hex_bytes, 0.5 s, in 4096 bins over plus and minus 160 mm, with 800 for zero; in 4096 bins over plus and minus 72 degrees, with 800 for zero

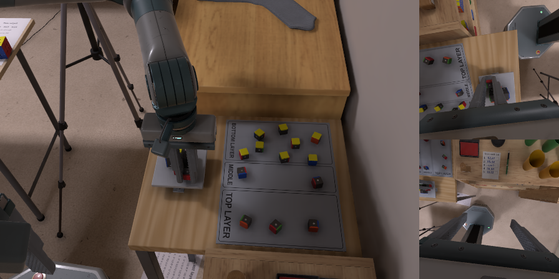R -212 406 102, 0 100 0, -17 0 -99, 128. L -81 688 474, 0 100 0, -100 0 9, 17. Base. Camera 1603, -4 77 64, 100 5 0

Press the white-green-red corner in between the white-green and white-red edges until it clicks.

8008008008008008000007FC82983C800800800ED5800800800
